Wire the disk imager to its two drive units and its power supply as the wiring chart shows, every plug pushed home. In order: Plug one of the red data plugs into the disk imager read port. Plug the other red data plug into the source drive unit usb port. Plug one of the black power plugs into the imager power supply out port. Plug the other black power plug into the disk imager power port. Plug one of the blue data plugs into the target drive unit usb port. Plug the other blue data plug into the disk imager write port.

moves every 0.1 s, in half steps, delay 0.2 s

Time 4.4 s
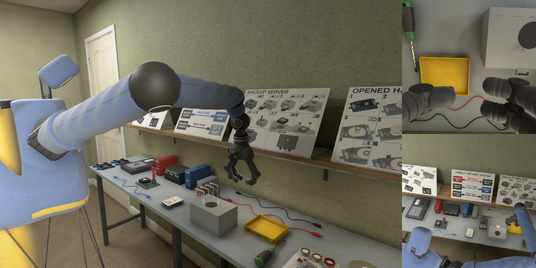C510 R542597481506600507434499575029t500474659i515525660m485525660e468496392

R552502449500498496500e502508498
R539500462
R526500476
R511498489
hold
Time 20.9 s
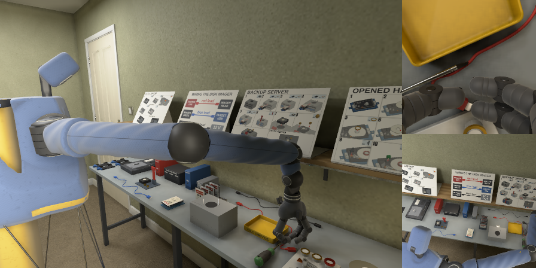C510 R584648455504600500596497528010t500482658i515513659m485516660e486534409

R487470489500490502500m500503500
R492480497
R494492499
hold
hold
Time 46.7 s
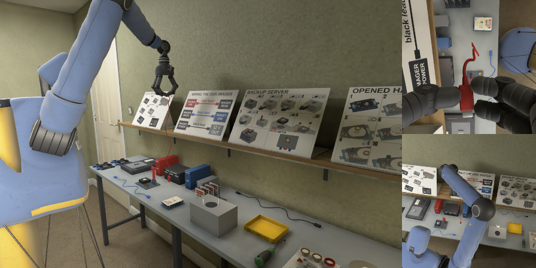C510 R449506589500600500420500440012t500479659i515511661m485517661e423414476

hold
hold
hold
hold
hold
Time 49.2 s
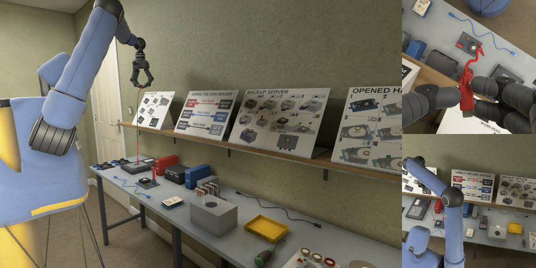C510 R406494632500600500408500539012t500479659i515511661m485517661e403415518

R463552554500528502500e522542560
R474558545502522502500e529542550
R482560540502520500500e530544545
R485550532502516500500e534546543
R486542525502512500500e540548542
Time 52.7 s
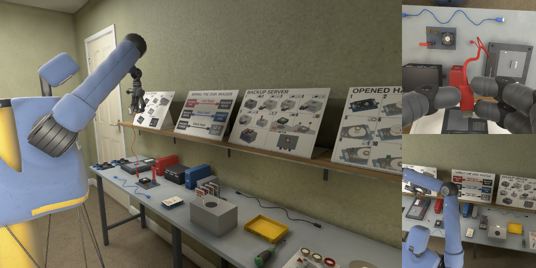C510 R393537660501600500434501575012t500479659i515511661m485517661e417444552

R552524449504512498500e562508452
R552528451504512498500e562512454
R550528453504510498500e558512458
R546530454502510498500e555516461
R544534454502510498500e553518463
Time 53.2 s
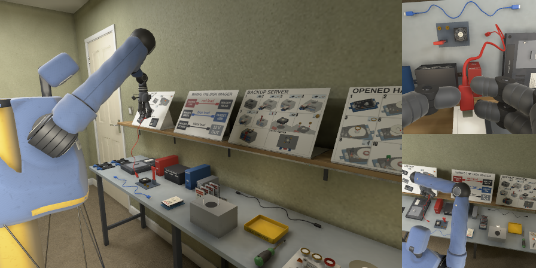C510 R407545647504600504443499582012t500479659i515511661m485517661e431442538

R544538456502510498500e551522463
R544540456500510500500e549522465
R542542456500508500500
R540542458502508498500
R539544460500510500500
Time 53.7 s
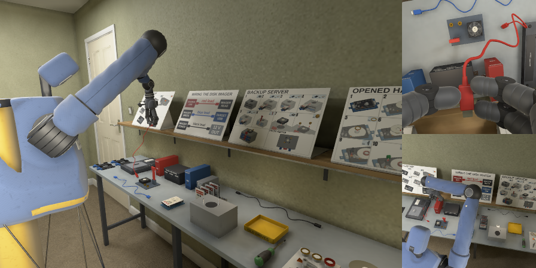C510 R421556634505600505451498587013t500479659i515511661m485517661e446447527

R540544458500510500500
R540544458500508498500e539526466
R539544460500508500500e535524467
R539544460500510500500
R535538465500508498500
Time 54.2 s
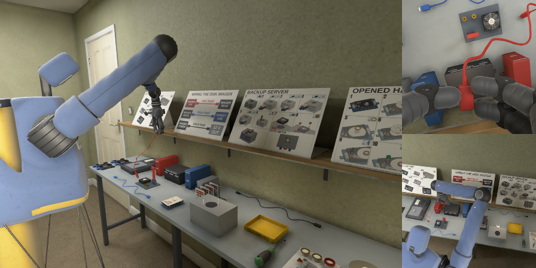C510 R433569622506600506458497591013t500479659i515511661m485517661e458454517

R529532469500506498500
R522524476500506500500
R512516483
R505508493
hold
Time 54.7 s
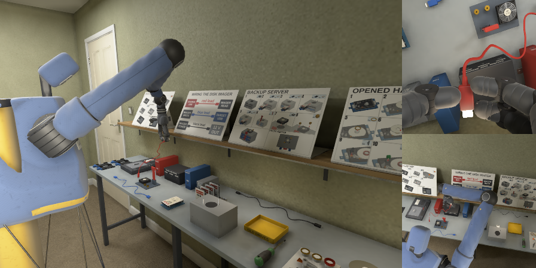C510 R442578614506600506464497593013t500479659i515511661m485517661e466460509

hold
hold
hold
hold
hold
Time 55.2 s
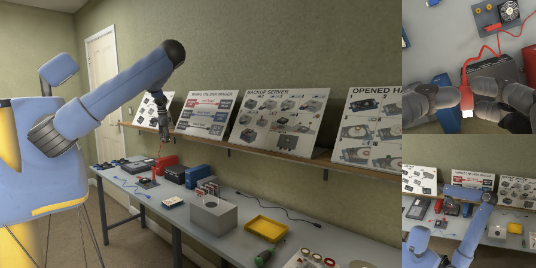C510 R442579613506600505464497593013t500479659i515511661m485517661e467461508

R496496502
hold
hold
hold
hold
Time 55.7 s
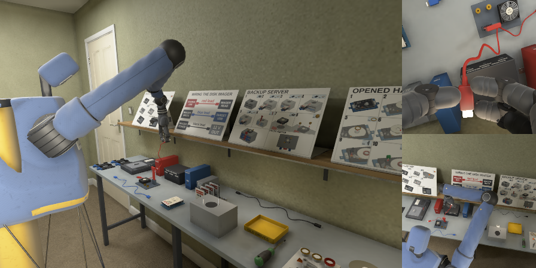C510 R442579613506600505464497593013t500479659i515511661m485517661e467461508

R503514494500504500500
R511532487500506500500e517520492
R516548480502508500500e523528488
R520560474502512500500e531538485
R521564472500512502500e533546485
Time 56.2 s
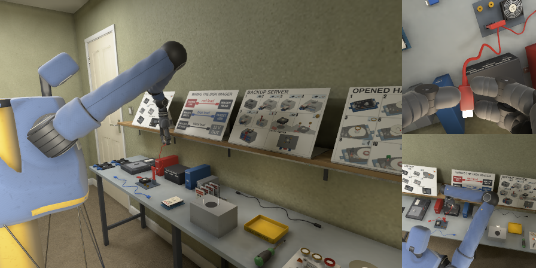C510 R445584611506600505467497594013t500479659i515511661m485517661e469462508

R523566472500512502500e533548485
R521568472500512500500e531548485
R519568470500512500500e531548485
R521568472500512500500e531550485
R520566474500510502500e527550487
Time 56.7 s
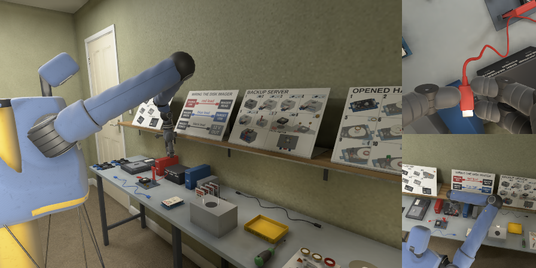C510 R451603603506600505479496598013t500479659i515511661m485517661e477474504

R516570474500510502500e525552490
R514568479500510500500e524552494
R512570479498508500500e522552498
R508570481498508502500e520552498
R506568481498508502500e518552498
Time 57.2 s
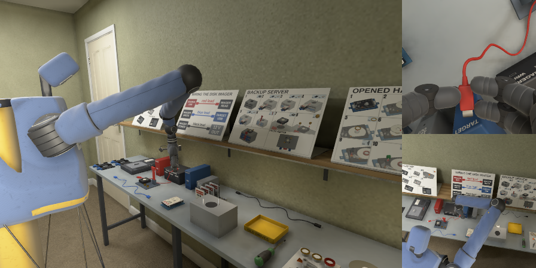C510 R457623596504600504488497599013t500479659i515511661m485517661e484487501

R504568484498506502500e518554500
R503566488500506502500e516554501
R501564490500504500500e513550505
R499556492500502500500e509544507
R500546498
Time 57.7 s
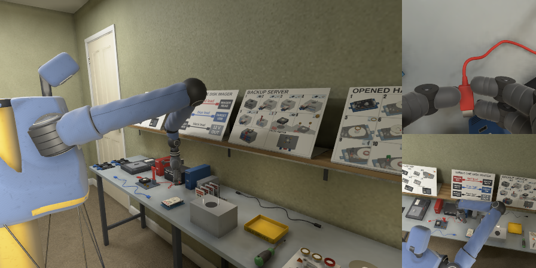C510 R459643592502600502495498600013t500479659i515511661m485517661e488501502

R498536500
R498522500t500506497i500490493
R496510500t500502499i500496498
Rt500499500i500501501m500501500
Rt500498500i500502501m500503500
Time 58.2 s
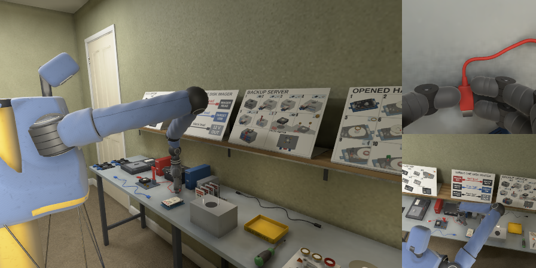C510 R459653591502600502496498600013t500479659i515511660m485517661e490509503

Rt500496500i500504500m500504500
Rt500496500i500505500m500505500
Rt500493500i500513500m500506500
R498496500t500497500i500511500m500504499
Rt500500499
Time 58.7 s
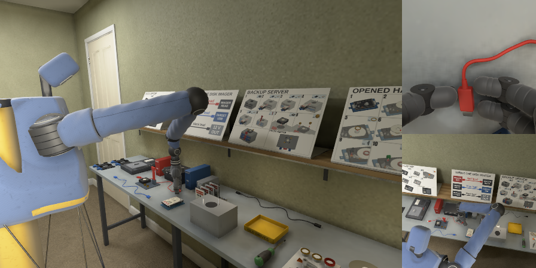C510 R459654591502600502496498600022t500474659i515515660m485522661e490510503

Rt500502500
R498494500
R498480500
R498462500
R498448502e493466493
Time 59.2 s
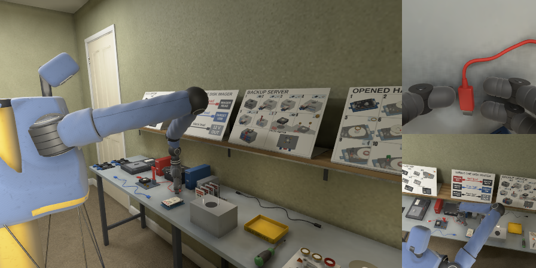C510 R459653591502600502496498600029t500473659i515525660m485525660e490510503

R498442502e491460493
R496448500
R498464500
R498480500
R498492500498500500500
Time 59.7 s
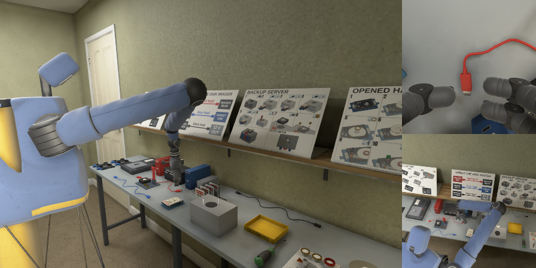C510 R459640591502600503496498600029t500473659i515525660m485525660e489500500

hold
hold
R498512500500490500500
R498528500500480498500
R496540498498476498500
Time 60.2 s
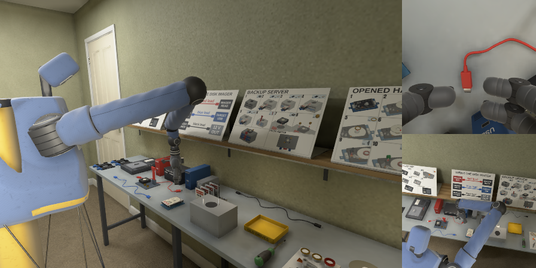C510 R459639591502600502494498600029t500473659i515525660m485525660e488499500

R496542498498474498500e500520520
R498538498498476498500
R498532498500482498500
R498526498500490498500
R496520498
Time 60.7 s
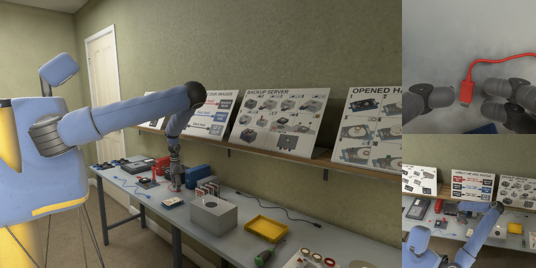C510 R459650590503600501472500596029t500473659i515525660m485525660e488504505

R496514500
R498510502
R498506502
hold
hold
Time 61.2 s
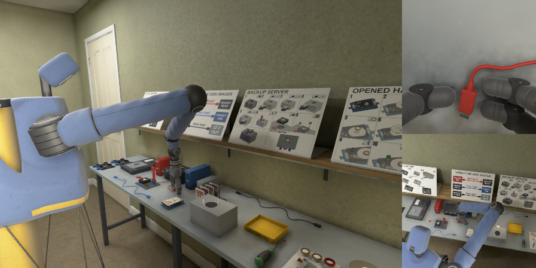C510 R459655590503600501470500595028t500474658i515524659m485525660e489508506

R496498500
R496492500
R496498500
R496506500
hold
hold
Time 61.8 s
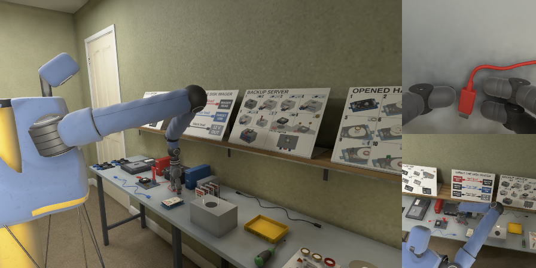C510 R459654590503600501470500595029t500474659i515525659m485525660e489508506

Rt500505500i500496501m500495500
hold
Ri500496501m500495500
Rt500503500i500496501m500495500
Ri500496501m500495500
Rt500503500i500496501m500495500
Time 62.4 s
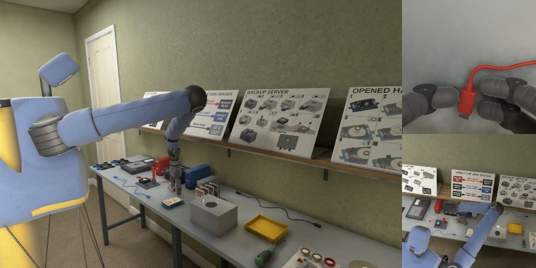C510 R459655590503600501470500595020t500478658i515521659m485520660e489508506

Rt500503501i500496501m500495500
Rt500498501i500496501m500501500
Ri500496501m500501500
Ri500496501
Ri500496501
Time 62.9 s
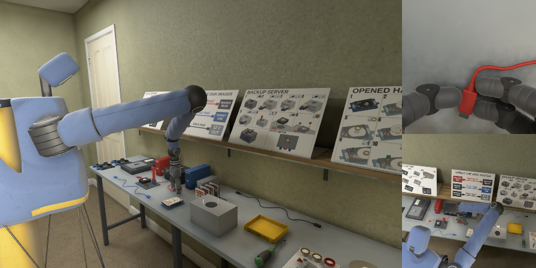C510 R459655590503600501470500595013t500480658i515516659m485515660e489508506

Ri500496501
Ri500496500
Ri500496500
Ri500496500
Ri500496501
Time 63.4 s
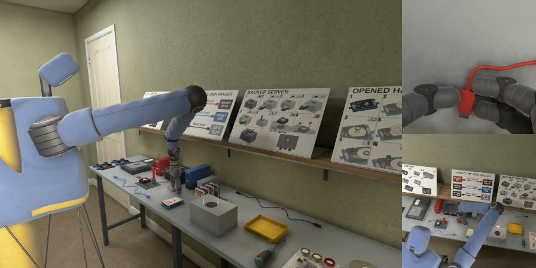C510 R459655590503600501470500595013t500479658i515511659m485516660e489508506

hold
Ri500495500
Ri500495500
hold
Ri500495500
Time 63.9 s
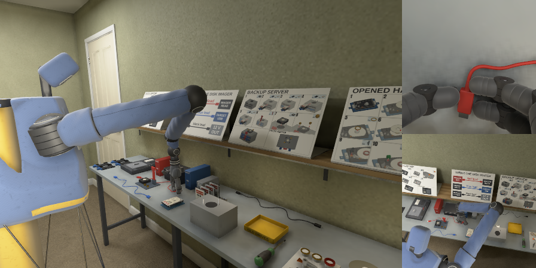C510 R459654591503600501470500595012t500478658i515509660m485516660e489508506

Rt500502500i500500501
Rt500506499i500498499m500497499
Rt500508497i500496498m500495498
Rt500510496i500494497m500494497
Ri500493497m500494497
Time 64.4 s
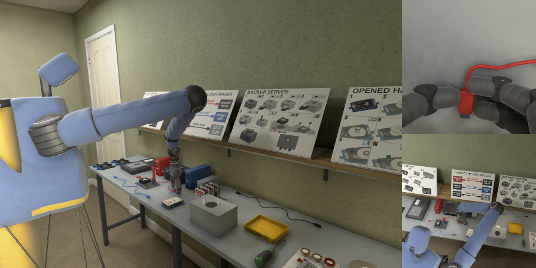C510 R459654590503600501470500595010t500479658i515507660m485516660e489508506

hold
hold
Rm500493497
hold
Rt500505498i500497499m500495498
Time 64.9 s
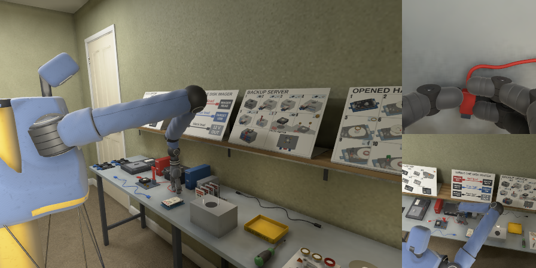C510 R459655590503600501470500595007t500482658i515506659m485515660e489508506

Rt500500499i500506500m500501499
Rt500493502i500514501m500508500
Rt500492502i500515501m500509500
R496502500t500491503i500517502m500509501
Rt500492503i500514502m500507501
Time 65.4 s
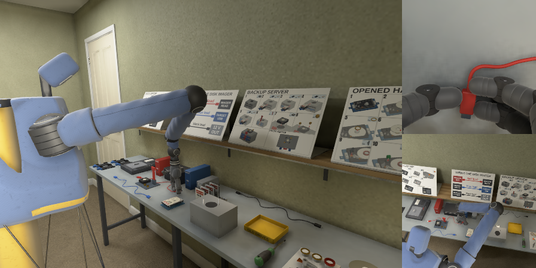C510 R459655590503600501470500595012t500480657i515511658m485517659e489508506

Ri500511502m500505501
Rt500494502i500508502
R498496500e500496500
R498482500i500503502e498486498
R496480500t500503499i500499499m500499499
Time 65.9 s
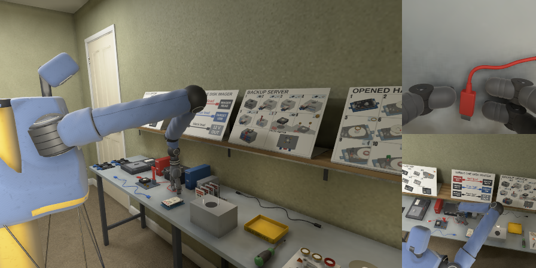C510 R459655590503600501470500595031t500473658i515528659m485527660e489508506

Rt500508497i500495498m500496498
R498494500t500503499i500495499m500497500
Ri500499500m500499500
Rt500502499i500498499m500498499
R500500502500494500500t500497500i500500501m500500501
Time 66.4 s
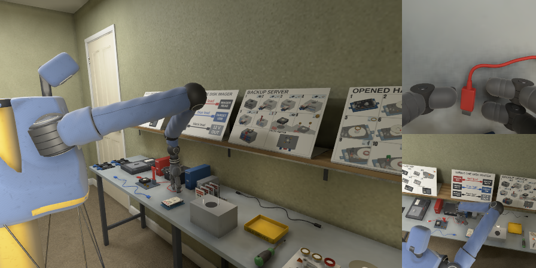C510 R458652590503600501470500595028t500475658i515527659m485525659e488505506

R502502502500488500500t500500499i500498500m500498500
R502504502500488500500t500498501i500499501m500501501
R502506502500490500500t500500501
R500510502
R498512500
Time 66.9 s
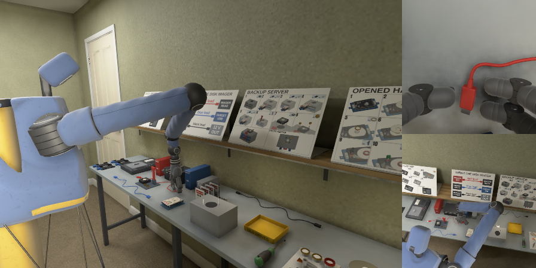C510 R459653590503600501463500593029t500474657i515526660m485524660e489505506

R498508500
Rm500499500
Rt500505500i500496501m500495500
hold
Ri500496501m500495500
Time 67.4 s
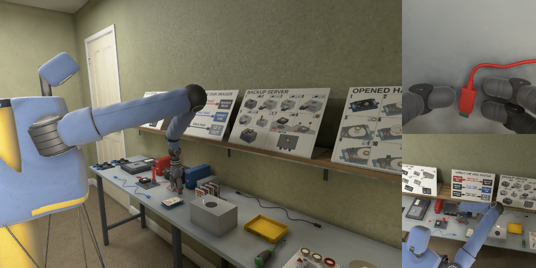C510 R460655591503600501461500592029t500474658i515525659m485525660e489507506

Rt500503500i500496501m500495500
Rt500502501i500496501m500495500
Rt500502501i500496501m500495500
Rt500503500i500496501m500495500
Rt500498500i500496501m500501500
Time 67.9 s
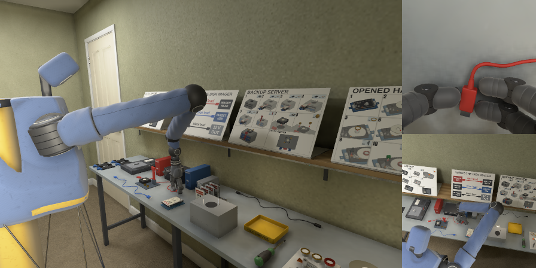C510 R460655591503600501461500592017t500479658i515519659m485517660e489507506

Ri500496501m500501500
Rt500501499i500499500m500498499
Rt500506498i500499499m500495498
Rt500509497i500497498m500493497
Ri500496498
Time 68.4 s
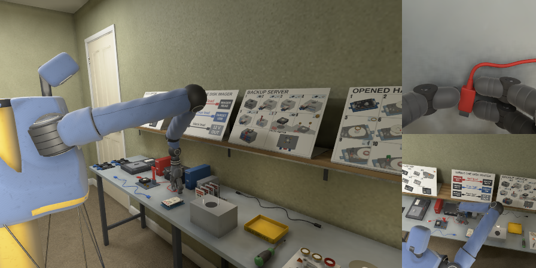C510 R460655591503600501461500592015t500478658i515515659m485516660e489507506

Ri500495499m500494498
Rm500493498
hold
Rt500507497i500495498
hold
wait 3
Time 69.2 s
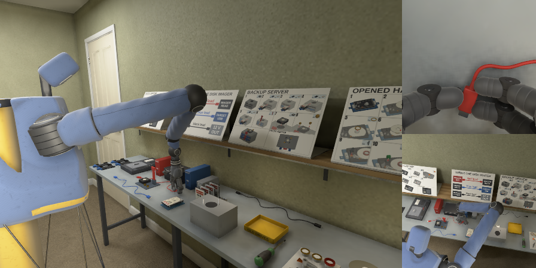C510 R460655591503600501461500592010t500482658i515515659m485514660e489507506

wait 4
R498494498
R496482498
R496464500t500506498i500496499e495474494
R496450502500498500500t500505498m500494497
R494438505500496500500
R493430507500494500500
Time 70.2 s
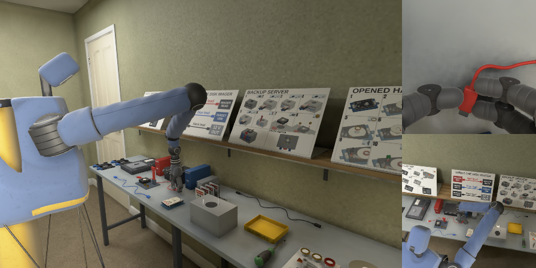C510 R460651590503600501461500592010t500482658i515515659m485514660e488504505

R487424513500490500500e484450497
R480420520500486498500t500506497i500495498m500493497e478444506
R471418531500480498500t500505498i500496499e475446514
R464420542500476500500t500506497i500496498e470448525
R455434554498476500500m500494497
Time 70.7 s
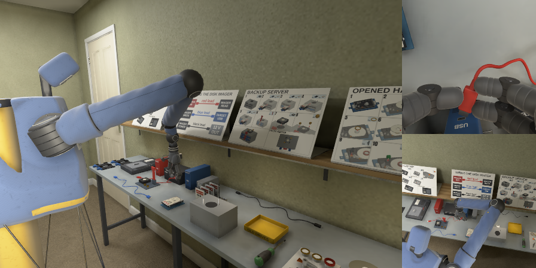C510 R457631593504600502454500589010t500482658i515515659m485514660e484490503

R448456565500478498500i500495498m500493497
R439478578500480498500i500496498m500494497
R439496578500482498500e466500584
R439516576500482500500e468512583
R440532568502480500500m500493497e471526579
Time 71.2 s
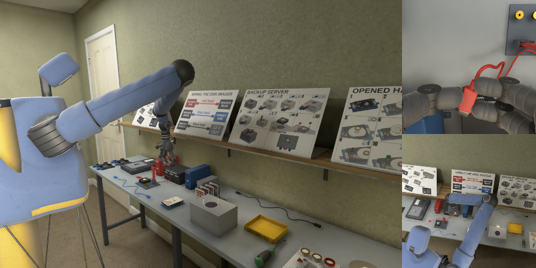C510 R444617609504600503436501577010t500482658i515514660m485514661e475480517

R445552555502480498500
R450566545502482498500t500507497i500495498
R459572538502484498500m500492496
R469572533502484498500t500508496i500494497e487550551
R487564531502488500500e490546541
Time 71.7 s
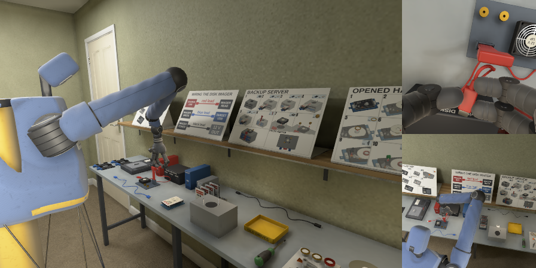C510 R429628627505600503423502564010t500482658i515514660m485514661e466487539

R505548530502494500500
R514534523502496500500
R516524517t500507497i500495498
R511510509t500506497i500496498m500493497
hold
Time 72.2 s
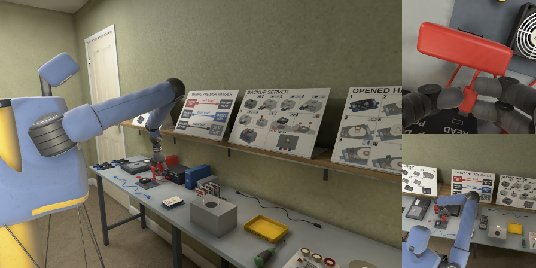C510 R427644635505600504417502556009t500482658i515514659m485514661e463498550

hold
hold
hold
hold
hold
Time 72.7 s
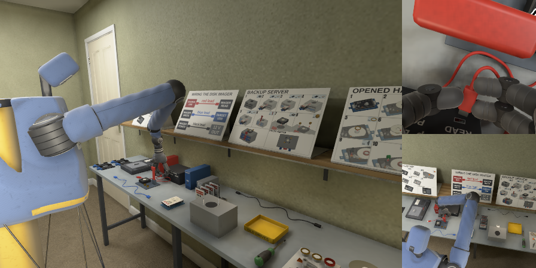C510 R428646636505600505417501556009t500482658i515514659m485514661e464500550

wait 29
R500496500493498495500
R500494502487498489500
R501496506489498491500
R505498508493498495500
R509498505496500496500
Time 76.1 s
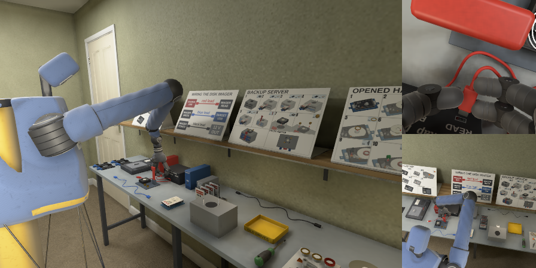C510 R429645636509600499417508554009t500482658i515514659m485514661e460498554

R509498505
hold
hold
R500498504i500496499
R503500506
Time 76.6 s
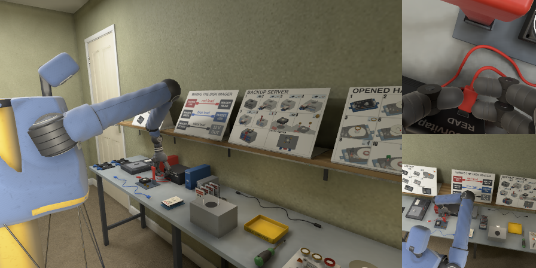C510 R431645637511599497417511554009t500482658i515514659m485514661e457498557

hold
Rt500507497i500495498
Rt500508496i500494497m500492496
Rm500491496
Rt500509495i500493496m500490495
R505498508t500510495i500492496m500489495
R509498511t500511494
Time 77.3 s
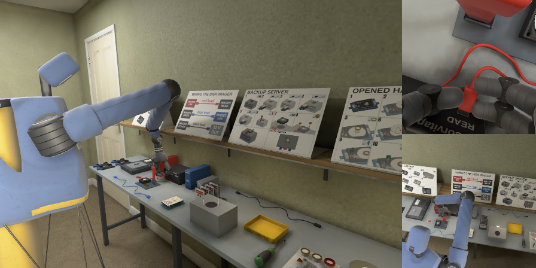C510 R431646638511599497417511554009t500483658i515514660m485514661e457499558

R509498509i500492496
hold
hold
R503500506e496498502
R500500502m500489494
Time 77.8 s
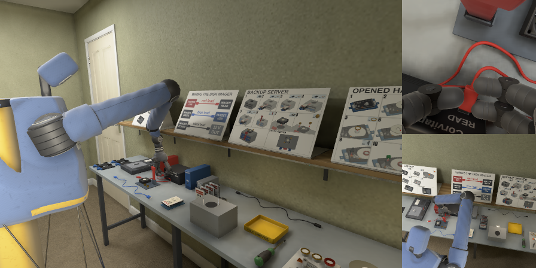C510 R431645638512599497417511554009t500483658i515514659m485514661e457499558

R500498502t500507496i500495498m500493496
Rt500500499i500502500m500501498
Rt500495500i500506500m500507499
Ri500507500m500507499
Rt500495501i500506501m500506500
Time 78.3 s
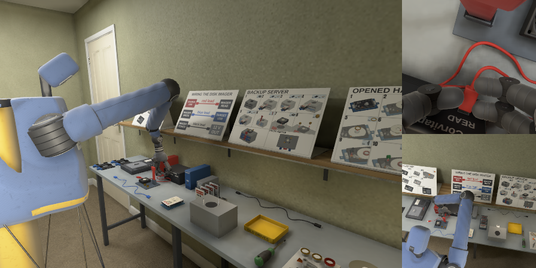C510 R431646638512599497417511554011t500482658i515516660m485515660e456498558

Rt500495501m500503500
Ri500501500m500501500
R500498500500502502500t500496501i500499500
R495498494511518509500m500499500
R489500491519532512500t500504501i500496500m500496500
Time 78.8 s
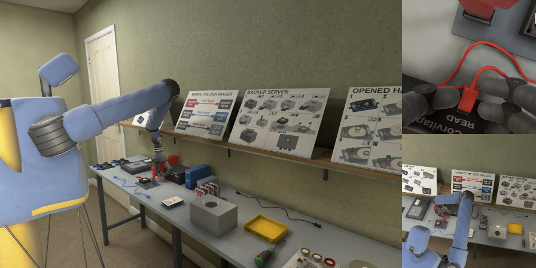C510 R431646639512599497417512555022t500478658i515522660m485522660e456498558

R491500489513524509500t500506500i500495500m500495500
R494498497505508506500i500495500m500495500
Rt500504499i500495500m500495500
R498498500500500500500t500499500i500495500m500501500
R498498500i500495500m500501500
